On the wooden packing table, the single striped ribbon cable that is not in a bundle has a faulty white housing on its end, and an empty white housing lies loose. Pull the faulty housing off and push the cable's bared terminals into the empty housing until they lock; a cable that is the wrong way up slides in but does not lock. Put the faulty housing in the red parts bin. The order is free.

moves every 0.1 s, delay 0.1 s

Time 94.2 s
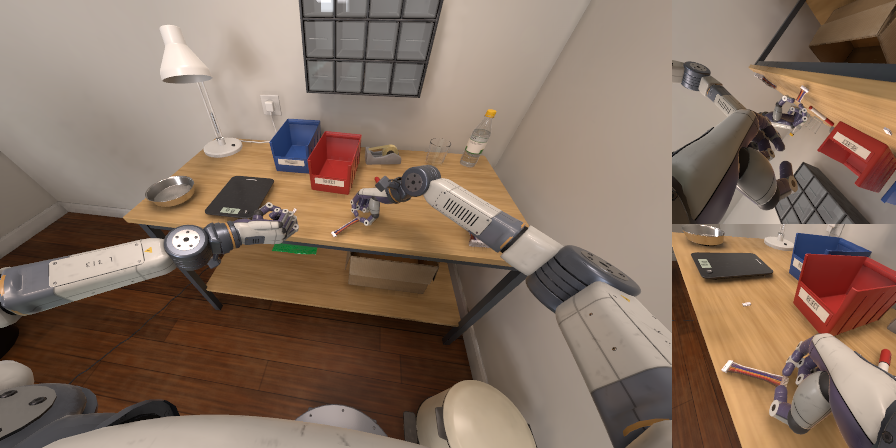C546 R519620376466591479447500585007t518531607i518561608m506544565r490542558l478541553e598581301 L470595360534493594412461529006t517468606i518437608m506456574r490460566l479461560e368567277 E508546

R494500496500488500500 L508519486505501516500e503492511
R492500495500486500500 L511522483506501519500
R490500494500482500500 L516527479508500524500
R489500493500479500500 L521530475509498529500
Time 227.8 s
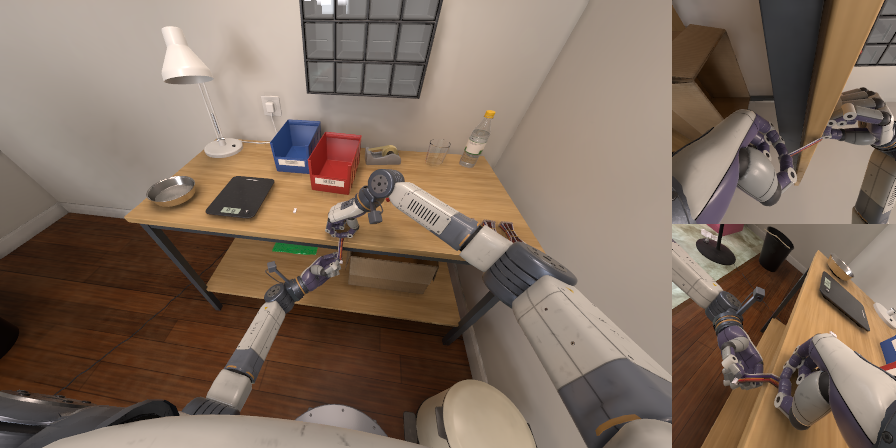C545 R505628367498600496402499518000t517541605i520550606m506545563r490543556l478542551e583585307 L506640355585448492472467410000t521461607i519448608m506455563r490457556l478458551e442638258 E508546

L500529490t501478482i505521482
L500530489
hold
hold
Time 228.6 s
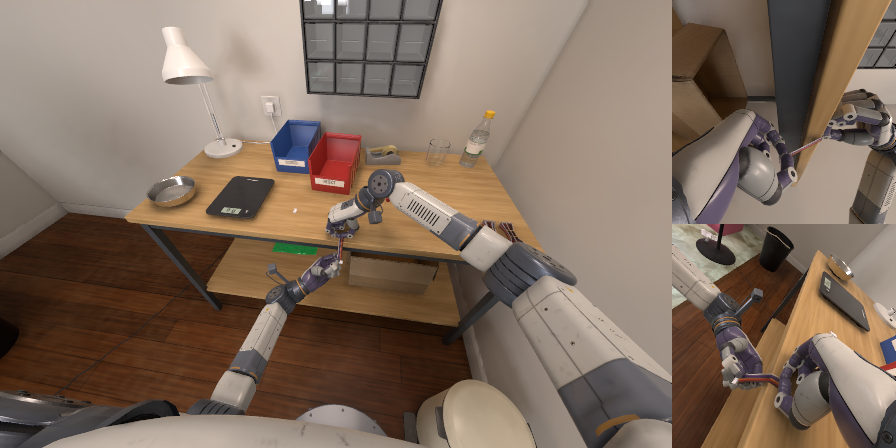C545 R505628367498600496402499518000t517541605i520550606m506545563r490543556l478542551e583585307 L506640355583445493472468409000t522460607i519447609m506455563r490457556l478458551e445638258 E508546

L500531489494499497500e513501489
L500531489494499497500e512501490
Le508501491
hold
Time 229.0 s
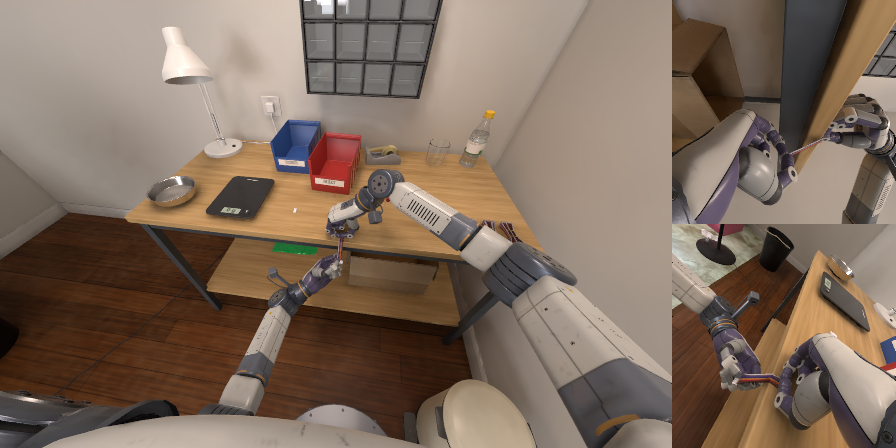C545 R505628367498600496402499518000t517541605i520550606m506545563r490543556l478542551e583585307 L506640354580440496472468409000t522460608i519447609m506455563r490457556l478458551e450638257 E508546

hold
L498535488e510500493
L498539486e518499493
R501503504499500500500 L500503503499500500500i505523479e500500500
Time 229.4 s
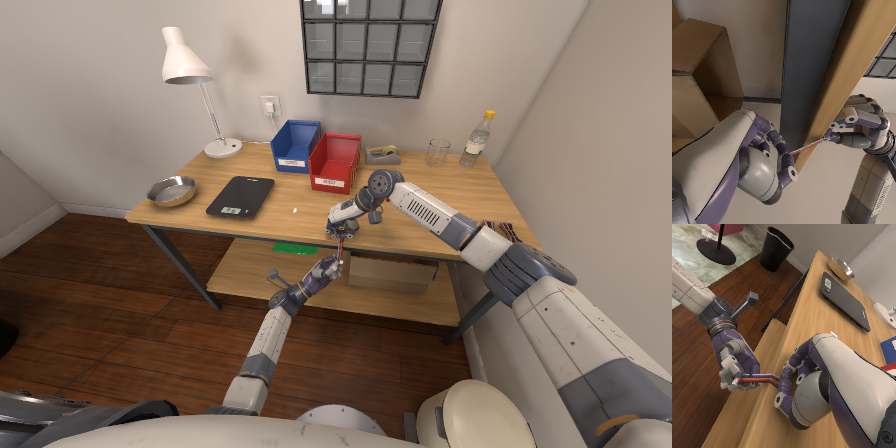C545 R505628367498600496402499518000t517541605i520550606m506545563r490543556l478542551e584585307 L506640354579439496472468409000t522460607i519447610m506455563r490457556l478458551e453638256 E508546

L500502504i505524476e494501500
R500504503 Lt498486491i503513490l500500501
Ri505480484 Lt499483488i504516487m500500501r500500501l501500501
Lt499482487i504517486
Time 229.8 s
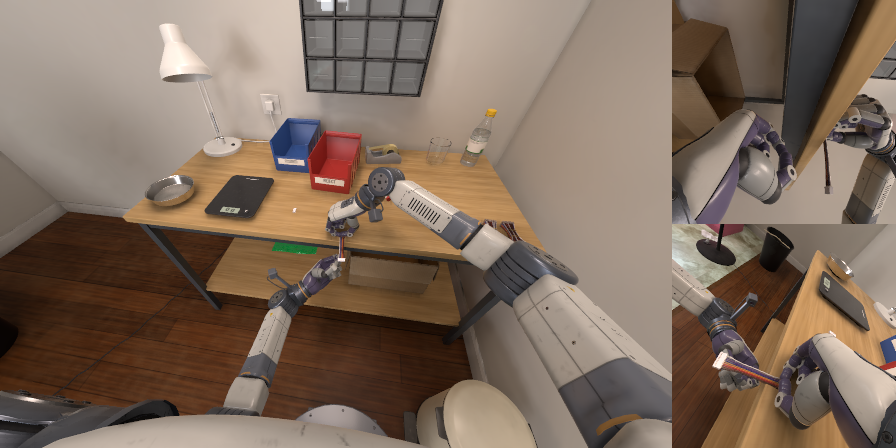C546 R505627366498600495402499518000t517541606i520550607m506545563r490543556l478542551e583585306 L506640353580440497472468410000t522458606i519450608m506455563r490457556l478458551e453638255 E508546

L500501501500500500500
Lm500500501
Li504516486
Lt500483486
Lt500484486i504515486m500500499r500499499l500500499
Lt499488489i503512489m500499497r500499498l500499498
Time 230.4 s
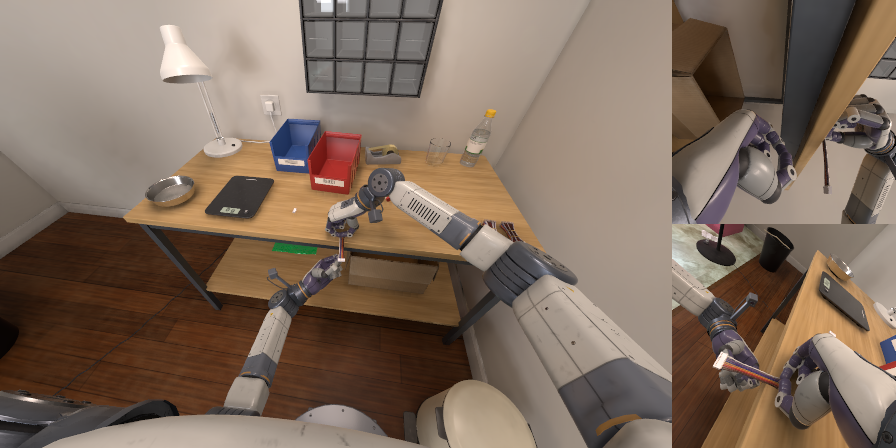C546 R505627366498600495402499518000t517541606i519550607m506545563r490543556l478542551e583585306 L506641354580439497472468410000t522458606i519450608m506455564r490457557l478458552e453638255 E508546

Lt499491492i503509492
L498502499499499503500t498493493i502506493m500500499l500500499
R500505500 L493502497497496510500t497500497i500499498m500500502r500502502l500501501e477502484
R500506500 L489502495495493517500t497510500i499489501m500502506r500504505l501502505e465502475
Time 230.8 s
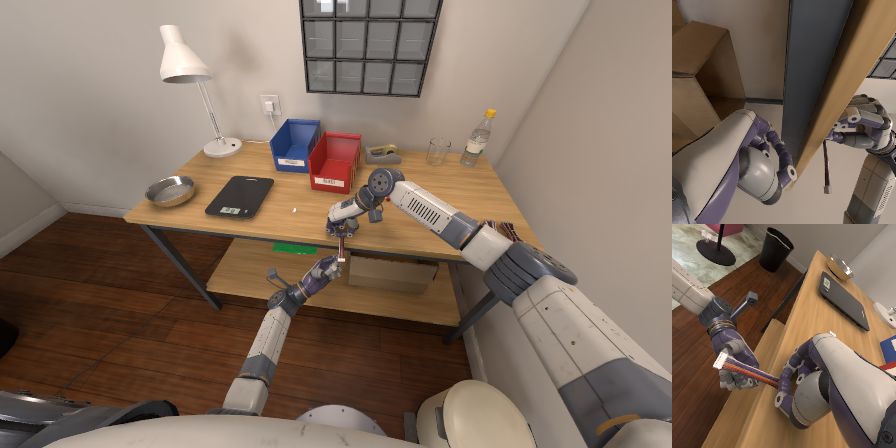C546 R505627366498600495402499518000t517541606i519550607m506545563r490543556l478542551e583585306 L506641353580440497473467409000t522458604i519449606m506455561r490457555l478458550e453638254 E508546

R500507500 L487501493494492520500t496515502i498485502m500502511r500503511l501503509e462500473
R500508500 L488500493493493520500t498512503i498487503m500501509r500501509l501502507e456496479
L489499493491495520500t499505502i499494501m500500506r500499505e441491491
L489497493489498518500m500499503l500500502e429484505
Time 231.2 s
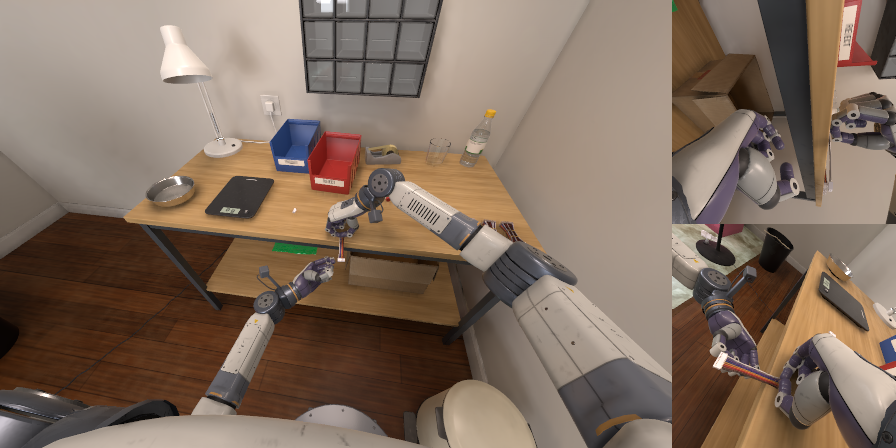C546 R505627366498600495402499518000t517541606i519550607m506545563r490543556l478542551e583585306 L501642351594467511494454412011t518471605i517434608m506457572r490460565l479461558e437638245 E508546

L490494492487501516500t500499501i500502500m500500502
L492492493486504513500t500498500
L494491494484506512500i501502500
L495492494481508511500
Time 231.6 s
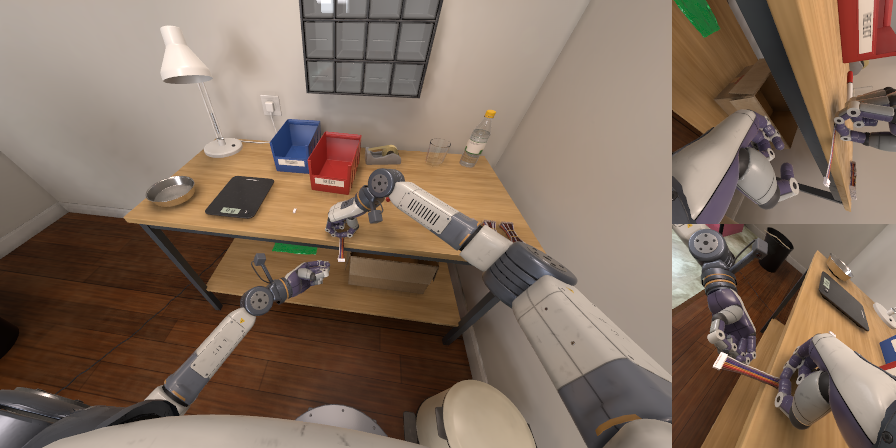C546 R505628366498600496402499518000t517541606i519550607m506545563r490543556l478542551e583585306 L498640348599490512503439421009t518470606i517435608m506457574r490459566l478461559e413631249 E508546

L495490495480508510500t500499500i500501500
L496490496480508509500
L498489498480508507500i500501499
L500488499479508506500
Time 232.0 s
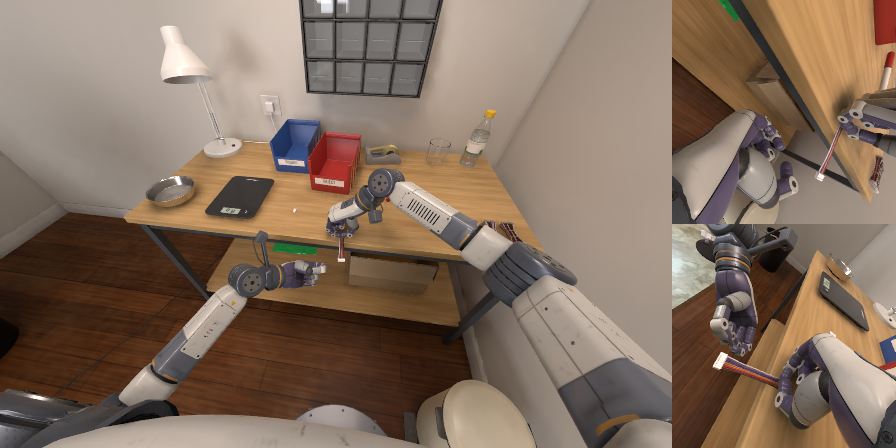C546 R505628366498600496402499518000t517541606i519550607m506545563r490543556l478542551e583585306 L496636345600505502505420440007t518469606i518436608m506457574r490459566l478461559e407628257 E508546

L501487500479507506500i500501500
L502487500479507505500t500499500
L502488500481506504500
L502490501484505503500
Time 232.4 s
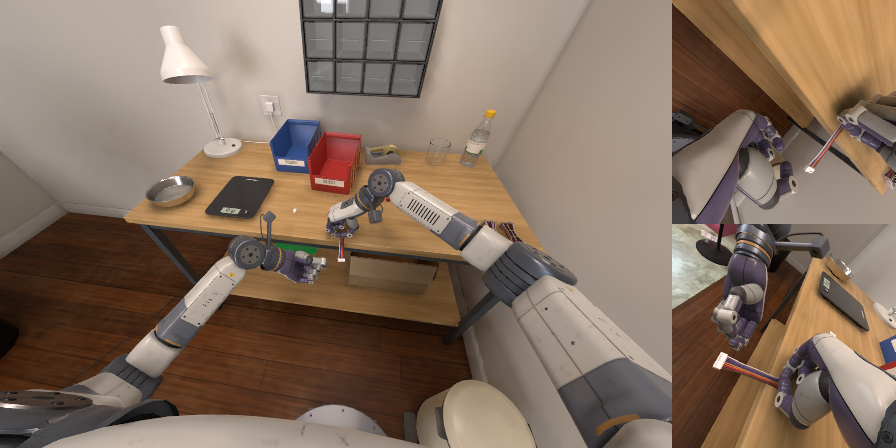C546 R505628366498600496402499518000t517541606i519550607m506545563r490543556l478542551e583585306 L497631344599512490507407464006t518468606i518437608m506457574r490459566l478461559e405624271 E508546

L502493501489504503500
L502496501493503502500
L501498501496502501500
hold
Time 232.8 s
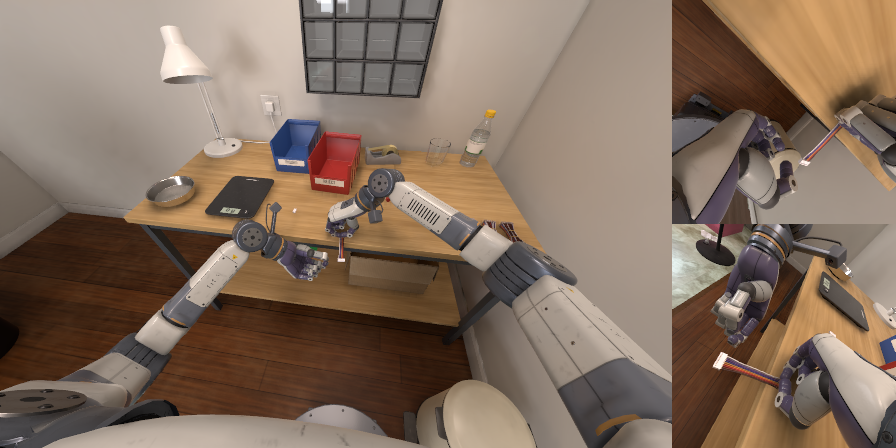C546 R505628366498600496402499518000t517541606i519550607m506545563r490543556l478542551e583585306 L497628344598513484510403477006t518468606i518437608m506457574r490459566l478461559e406621280 E508546

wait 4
L500500501
hold
hold
hold
L511502500500494500500e508508495
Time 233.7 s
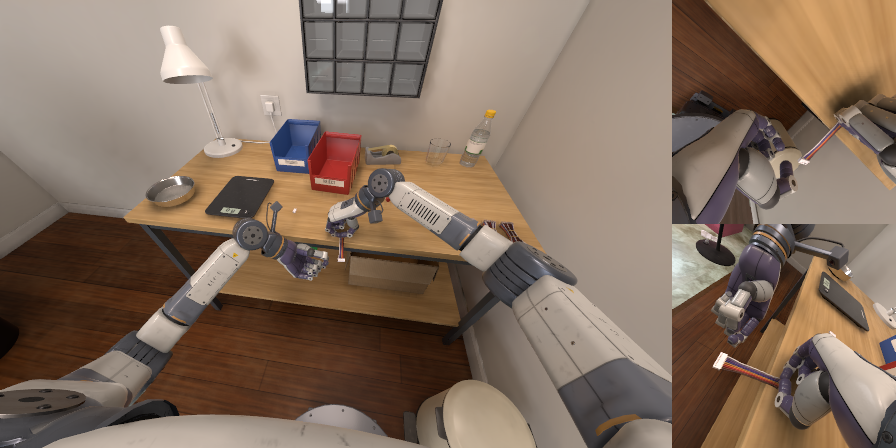C546 R505628366498600496402499518000t517541606i519550607m506545563r490543556l478542551e583585306 L497628344598513483510403478006t518468606i518437608m506457574r490459566l478461559e406621281 E508546

L520502499500489500500
L520501499499491500500
L512501501
L507501501500499500500
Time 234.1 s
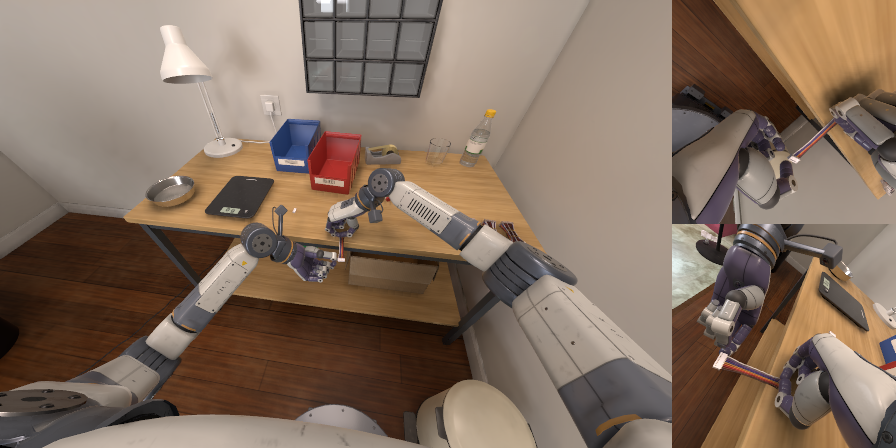C546 R505627366498600496402499518000t517541606i519550607m506545563r490543556l478542551e583585306 L504628343599513494512403480006t518468606i518437608m506457574r490459566l478461559e410624279 E508546

L506501501
L506501501
L506501501
hold
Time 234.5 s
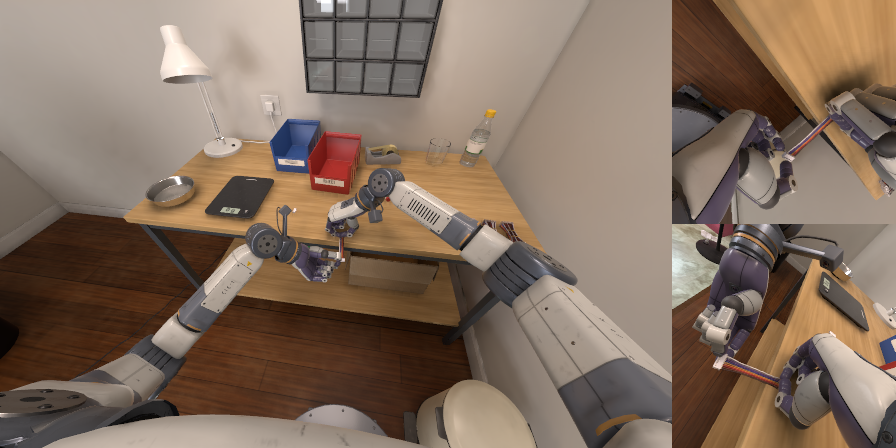C546 R505627366498600496402499518000t517541606i519550607m506545563r490543556l478542551e583585306 L506628343599513494512403479006t518468606i518437608m506457574r490459566l478461559e412624280 E508546

hold
L500501501
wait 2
Lt500496500i501504500
hold
Li501504500
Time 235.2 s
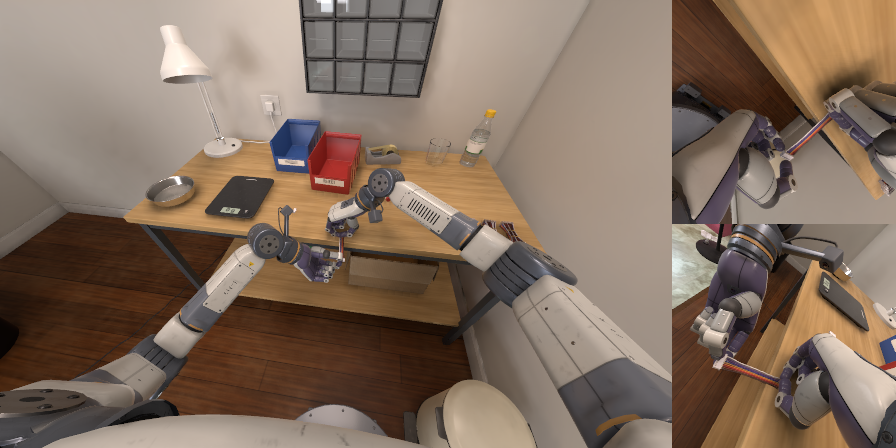C546 R505627366498600496402499518000t517541606i519550607m506545563r490543556l478542551e583585306 L507628343599513494512403479003t518466606i518439608m506457574r490459566l478461559e413624280 E508546

Li500504500
Lt500499500i500505500
Lt500504500i500505500
Li501505499
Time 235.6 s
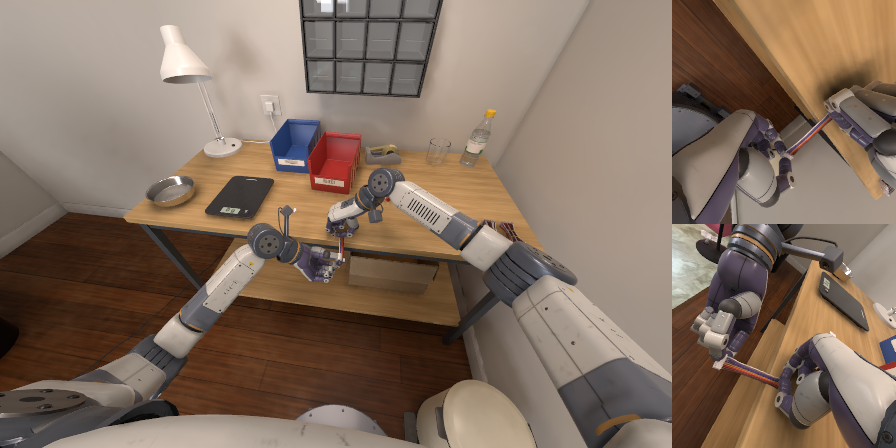C546 R505627366498600496402499518000t517541606i519550607m506545563r490543556l478542551e583585306 L507628343599513494512403479000t518464606i519444609m506457574r490459566l478461559e413624280 E508546

Lt500499499i500501498
Lt500494498i500503497m500500498r500500498l501500498
Lt500496500i500502500m500499500r500500501l501500500
Lt500501500i500500501r500500501
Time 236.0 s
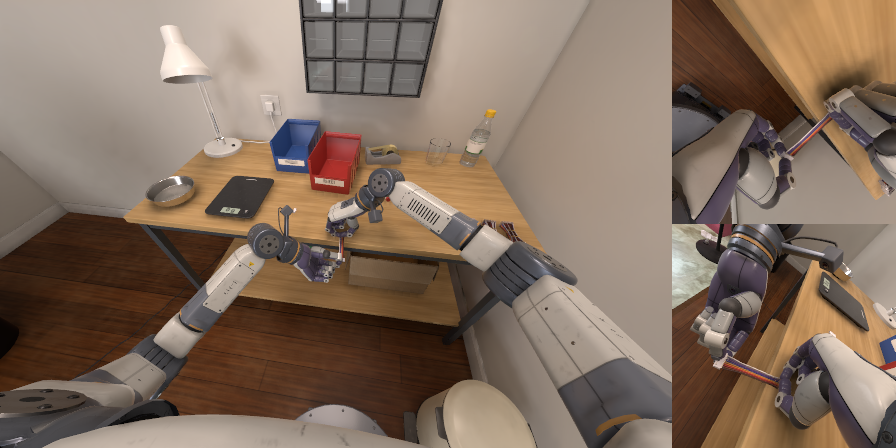C546 R505627366498600496402499518000t517541606i519550607m506545563r490543556l478542551e583585306 L507628343599513494512403479000t518464606i519447607m506457574r490459565l479461559e413624280 E508546

Lt500499499i500502499m500500499r500501500l500499500
L500500501t500496497i501505496m500500497r500500497l500500497
Lt501494497i501506496
Lt501494497i501506497m500500497r500500497l501500497
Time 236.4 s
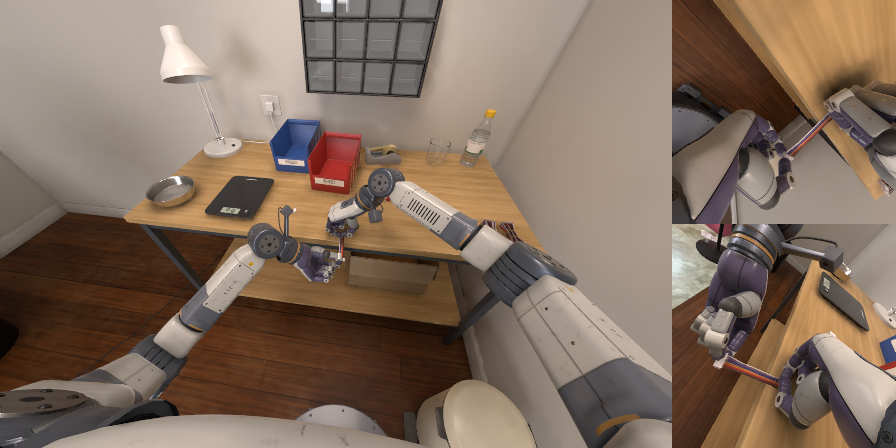C546 R505627366498600496402499518000t517541606i519550607m506545563r490543556l478542551e583585306 L507628343599513494512403479000t518464605i519448607m507456572r490460564l479461557e413624280 E508546

Lt501494498m500500497r500500497l501499498
Lm500500497l501499498
Lm500500497r500500497l500500498
Li501506497m500500497l500500498
Lt501495498i501504498m500500498
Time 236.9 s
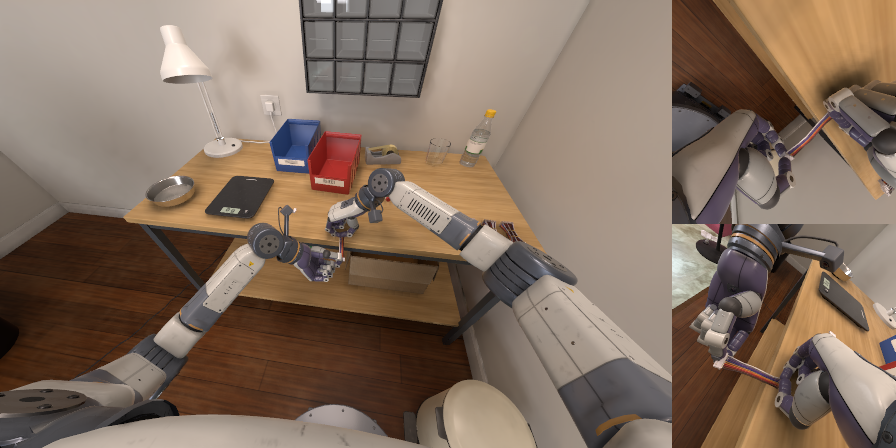C546 R505627366498600496402499518000t517541606i519550607m506545563r490543556l478542551e583585306 L507628343599513494512403479000t518463606i519448607m507456568r490460561l479460555e413624280 E508546

Lt500498499i500502499m500500501r500500501l500500501
Lt500501500i500499500
Lt500504501i500497500
hold
